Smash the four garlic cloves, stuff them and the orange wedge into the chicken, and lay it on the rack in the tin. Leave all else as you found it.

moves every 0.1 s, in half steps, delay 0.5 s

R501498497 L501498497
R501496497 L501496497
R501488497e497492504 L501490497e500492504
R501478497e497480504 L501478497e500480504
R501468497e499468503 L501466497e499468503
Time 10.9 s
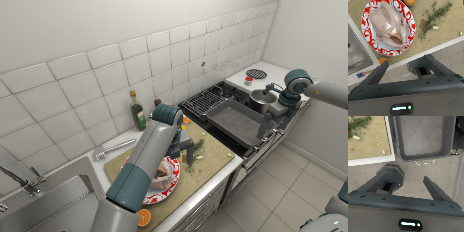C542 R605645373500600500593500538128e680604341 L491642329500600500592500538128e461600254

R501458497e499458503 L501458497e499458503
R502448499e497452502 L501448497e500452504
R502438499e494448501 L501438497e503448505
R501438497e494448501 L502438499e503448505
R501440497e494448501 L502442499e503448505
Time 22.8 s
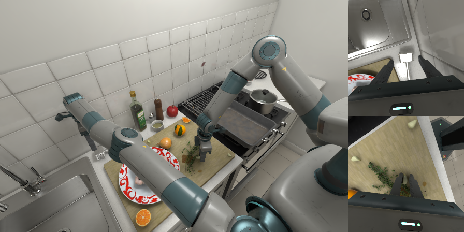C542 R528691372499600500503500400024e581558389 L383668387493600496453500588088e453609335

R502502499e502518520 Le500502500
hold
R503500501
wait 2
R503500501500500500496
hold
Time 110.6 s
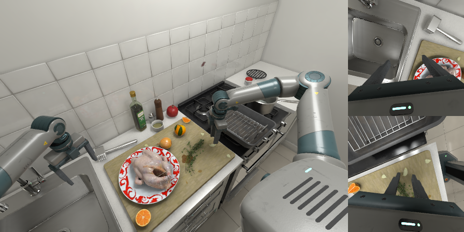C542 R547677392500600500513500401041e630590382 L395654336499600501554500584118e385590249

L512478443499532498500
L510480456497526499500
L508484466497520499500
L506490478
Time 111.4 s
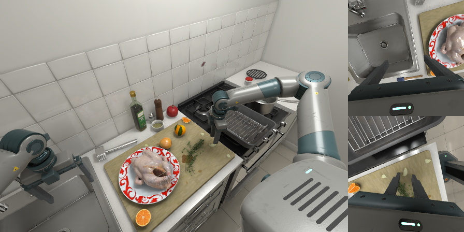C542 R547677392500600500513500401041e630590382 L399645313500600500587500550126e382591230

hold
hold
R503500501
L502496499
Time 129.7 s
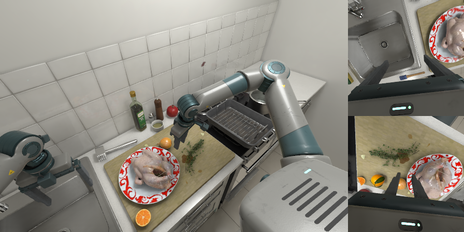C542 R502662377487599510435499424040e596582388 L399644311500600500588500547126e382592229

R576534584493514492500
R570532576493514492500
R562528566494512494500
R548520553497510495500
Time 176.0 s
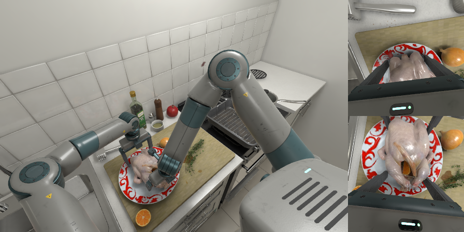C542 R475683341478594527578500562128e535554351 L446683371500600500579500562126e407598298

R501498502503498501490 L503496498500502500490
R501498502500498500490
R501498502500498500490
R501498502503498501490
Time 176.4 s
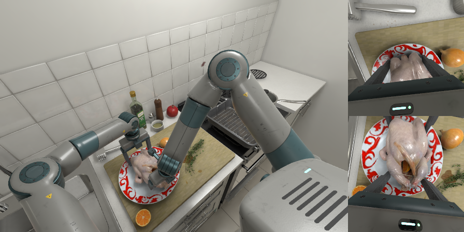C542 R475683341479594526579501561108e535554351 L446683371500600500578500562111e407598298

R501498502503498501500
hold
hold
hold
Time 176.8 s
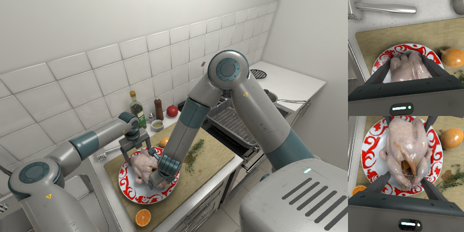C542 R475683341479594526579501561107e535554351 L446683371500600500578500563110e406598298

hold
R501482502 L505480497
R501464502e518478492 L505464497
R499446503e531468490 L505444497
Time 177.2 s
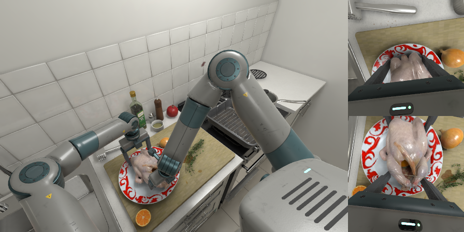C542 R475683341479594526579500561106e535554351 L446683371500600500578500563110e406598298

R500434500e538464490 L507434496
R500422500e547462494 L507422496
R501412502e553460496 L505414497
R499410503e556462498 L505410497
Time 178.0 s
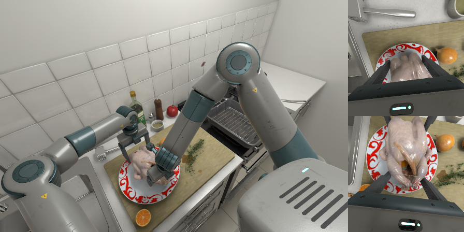C542 R476672341480594526580500561106e543545348 L446672371500600500578500563110e407591296

hold
hold
hold
hold
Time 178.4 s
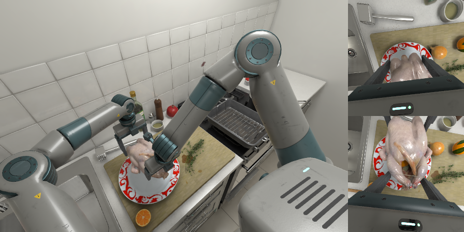C542 R476659341480594526580500561105e551541347 L446658372500600500577500563110e409585295

hold
B500496500
B500490500
R504490503 B500483501
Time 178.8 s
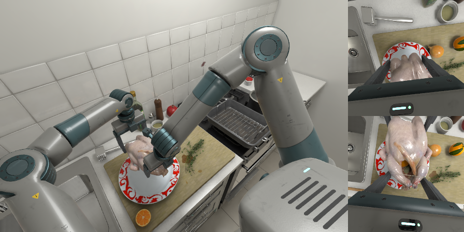C542 R476656341480594526580500561105e552540347 L446655372500600500577500563110e409584295

B500476501
L511490499 B500470502
R502488503502498503490 B500464502
R497488504502500503490 B500457502
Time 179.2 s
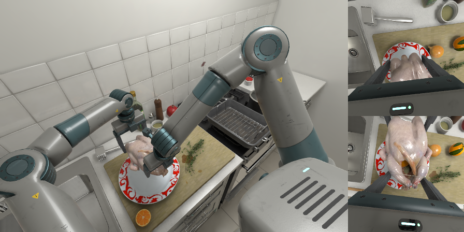C542 R476656341480594526580499561105e554540348 L446655372500600500577500563110e411584295

R497488504505500504490 B500452502
R498490508505500504490 B500447503
R498490508505500504490 B500443503
R495488507503500505490 B500439503
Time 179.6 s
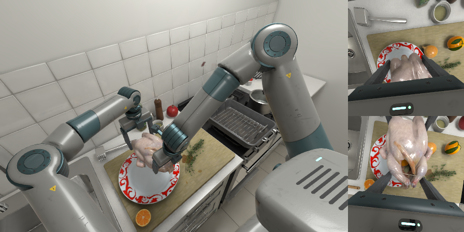C542 R486656346480595525578500562100e565540355 L456655378500600501578500563110e422584301

R493488508503500505490 B500435503
R493488508503500505490 B500432503
R495490507503502505490 B500431503
B500430503
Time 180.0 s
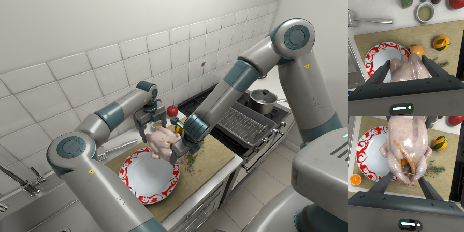C542 R505656356480595525578500563088e584540367 L473655388499600502578500562110e441584311

B500429504
R492488507 B500429504
B500429503
B500431503
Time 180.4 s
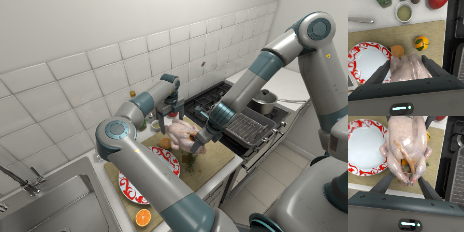C542 R529656370480595525577500564088e609540382 L497655402499600501577500563110e466584325

L514494492 B500433503
B500436503
B500440503
B500444503
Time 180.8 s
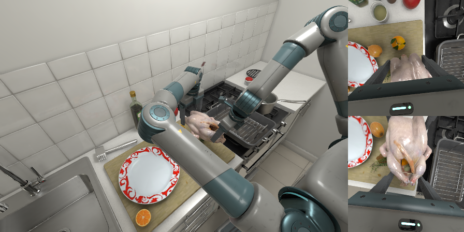C542 R555656385479595525576500565088e635540398 L523655416499600501577500564110e493584340

B500448503
B500453502
B500459502
B501465502
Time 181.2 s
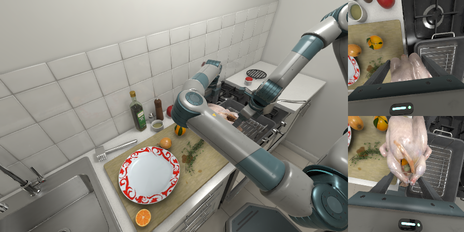C542 R580656400479595524576500565088e658540413 L547655431499600501576500565110e516584353

B500471501
B500478501
B500485501
B500492500
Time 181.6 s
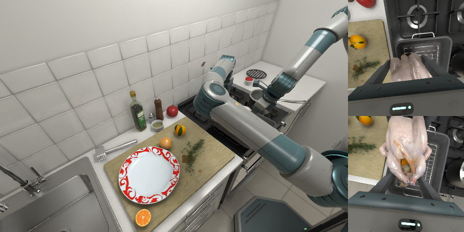C542 R598656411479595524575500566088e675540424 L565655442499600501576500565110e534584363

hold
hold
R497508502505506504500 L522514490498504497500
R507528501505510504500 L536536494498508497500
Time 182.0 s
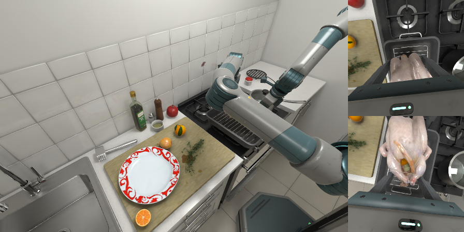C542 R607656417479595524575500566088e683540430 L574655448499600501576500566110e542584368

R510548501 L541560496
R505558504502506503500e458520494 L534570495497506499500
R498556505502504503500 L524570494
R494548506 L518560492
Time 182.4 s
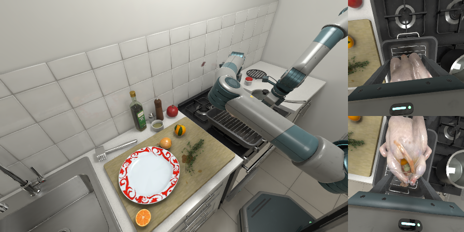C542 R608656418479595524575500566088e683540430 L575655448499600501576500565110e543585369

R491536505 L515548490
R492530507 L515536490
R492516507 L515522490
hold
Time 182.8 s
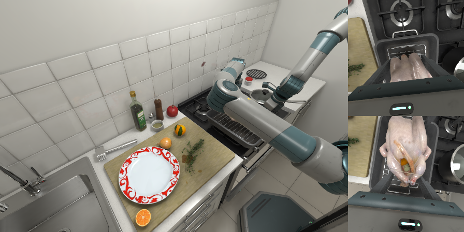C542 R610666417480595525578500562087e676543428 L579667449499600501579500562110e542591372

hold
R493492508505500504460
hold
hold
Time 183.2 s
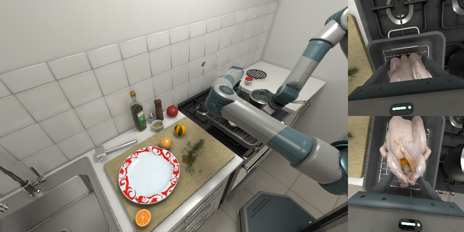C542 R610674416481595525579500562086e671547429 L579676449500600501579500562110e541596373

hold
hold
hold
hold
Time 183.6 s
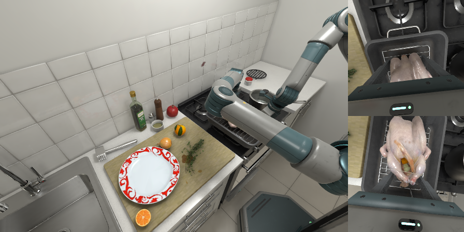C542 R610675416480595525578500562085e671547428 L579677449499600501579500561110e541596373

hold
hold
hold
hold
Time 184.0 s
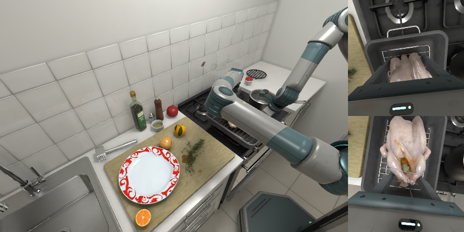C542 R610675416480595525578500562084e671547428 L579677449499600501579500561110e541596373

hold
hold
hold
L514492492
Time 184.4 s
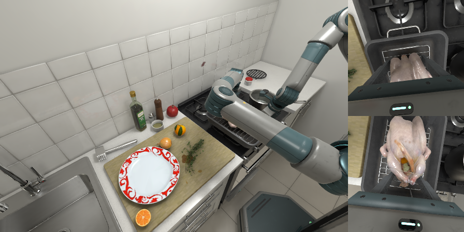C542 R610675416480595525578500562084e671547428 L579677449499600501579500561110e541596373

hold
hold
hold
hold
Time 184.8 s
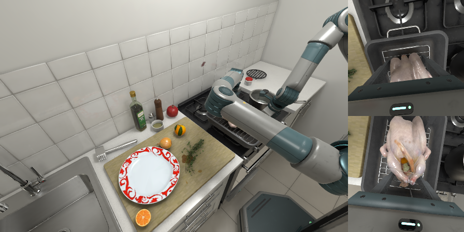C542 R610675416480595525578500562084e671547428 L579677449499600501579500561110e541596373

hold
hold
R492492511503502505540 L514492492499498498518
R492492511503502505540
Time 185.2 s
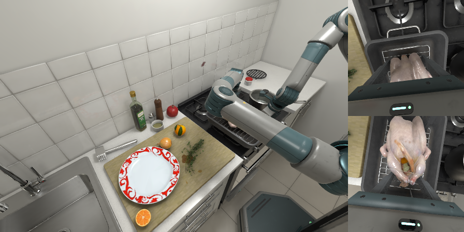C542 R610675416480595525578500562084e671547428 L579677449499600501579500561110e542596373

R497494506502502503540 L507494496
R502498499501500502518
R502498499
hold
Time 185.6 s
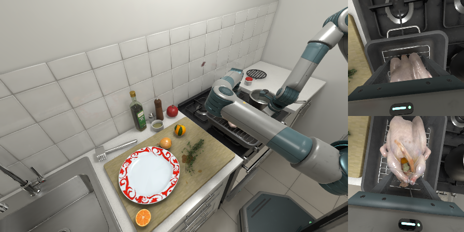C542 R610675416480595525578500562084e671547428 L579677449499600501579500561111e542596373

R504498500500500500500
hold
R503496498 L504496500
R506480494 L504478500e505488502
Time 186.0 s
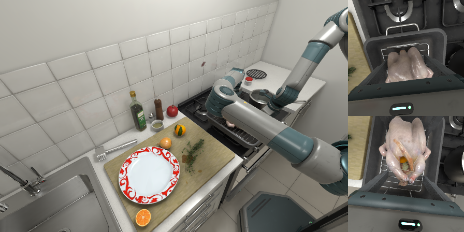C542 R609674417478594527579501562128e671546428 L580677448500600501579500562128e542596373

R512458489e525476491 L504452500e508474498
R517432481e542462486 L506424499e510462497
R523414476e555456488 L505408497e510456494
R528402480e572458494 L498394492e510452490
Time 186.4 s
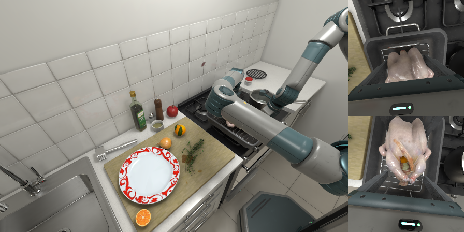C542 R609674418479594527579500562128e671546428 L580677448500600501579500562128e542596373

R534396488e586460503 L489390488e508452482
R544398505e599468514 L476394477e500454470
R553404521e608476525 L461400467
R557416532e603486530 L453414460
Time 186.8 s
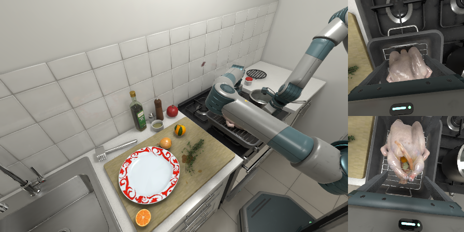C542 R611666415478594527579500562128e678540425 L580668448500600501579499562128e543589371

R553428534 L454428459
R545444532 L460442465
R538454527 L466454471
R525470516 L478470480
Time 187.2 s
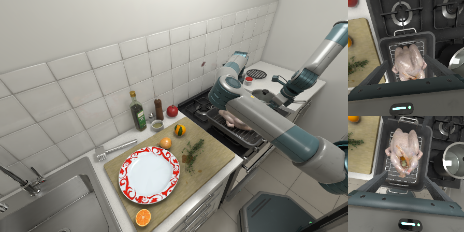C542 R617648414478594527579501562128e696533426 L577649445500600501579499562128e542580366

L490484490
hold
hold
R503498501
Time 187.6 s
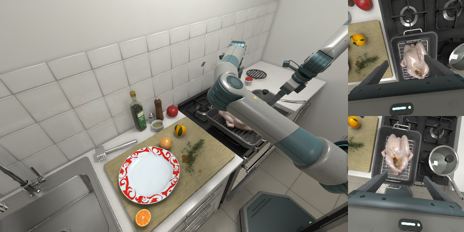C542 R626636420478594526578501562128e712532431 L569637439500600501579499562128e539576358

R503498501
hold
L503498498
L503498498
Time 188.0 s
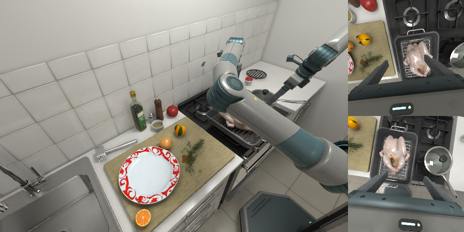C542 R628633422478594526578501562128e714532431 L567634437500600501579499562128e539576357

hold
hold
hold
hold
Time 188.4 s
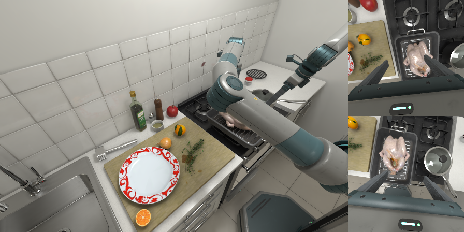C542 R628633422478594527579501562128e714532431 L567634437500600501579500562128e539576357

hold
hold
hold
hold
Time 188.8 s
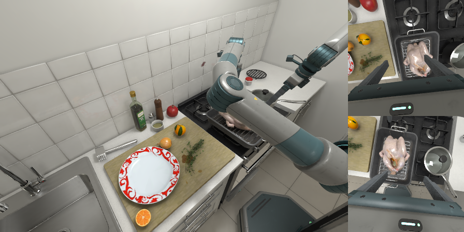C542 R628633422478594527579500562128e714532431 L567634437500600501579500562128e539576357

hold
hold
hold
hold
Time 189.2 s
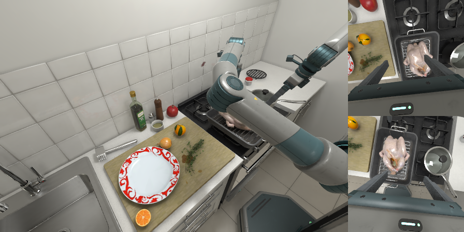C542 R628633422478594527579500562128e714532431 L567634437500600501579500562128e539576357

hold
hold
hold
hold
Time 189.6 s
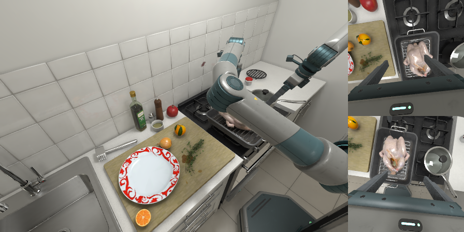C542 R628633422478594527579500562128e714532431 L567634437500600501579500562128e539576357

hold
hold
hold
hold
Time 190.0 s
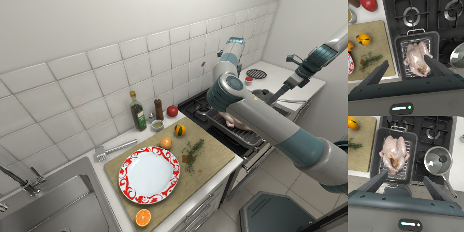C542 R628633422478594527579500562128e714532431 L567634437500600501579500562128e539576357

done
